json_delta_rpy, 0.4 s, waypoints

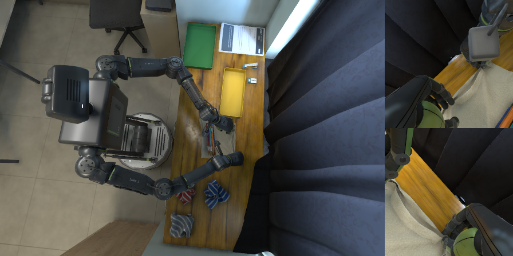R 708 -113 776, 11 4 -99, 94 31 12, 0, tips 16 44 122, 21 57 125, 4 53 124, -13 51 122, -28 54 109. L 633 25 831, 10 -5 -99, -97 22 -11, 21, tips 15 -29 124, 21 -65 125, 4 -65 125, -13 -65 121, -28 -67 109. Base. Camera 467 -190 1922, -2 20 -98, 100 8 0

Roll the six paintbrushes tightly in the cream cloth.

{"right": {"position": {"x": 0.1, "y": -0.2, "z": 0.0}, "rotation": {"roll": 0.0, "pitch": 0.1, "yaw": 0.1}, "thumb": {"thumb_x": 1.2, "thumb_y": 13.6, "thumb_z": -6.1}, "index": {"index_x": -1.0, "index_y": -11.1, "index_z": -4.2}, "middle": {"middle_x": 0.3, "middle_y": -2.4, "middle_z": -1.8}, "ring": {"ring_x": 0.0, "ring_y": 0.6, "ring_z": 0.0}, "little": {"little_x": 0.1, "little_y": 0.4, "little_z": 0.0}}, "left": {"position": {"x": -57.5, "y": -20.0, "z": 1.0}, "rotation": {"roll": 0.8, "pitch": 2.4, "yaw": 3.3}, "thumb": {"thumb_x": -0.2, "thumb_y": -0.2, "thumb_z": 0.8}, "index": {"index_x": 0.0, "index_y": -0.1, "index_z": 0.0}, "middle": {"middle_x": 0.0, "middle_y": 0.4, "middle_z": 0.0}, "ring": {"ring_x": 0.0, "ring_y": 0.4, "ring_z": 0.0}, "little": {"little_x": 0.1, "little_y": -0.1, "little_z": 0.0}}, "base": {"forward": 0.2, "left": 0.0, "turn_left": 0.0}}
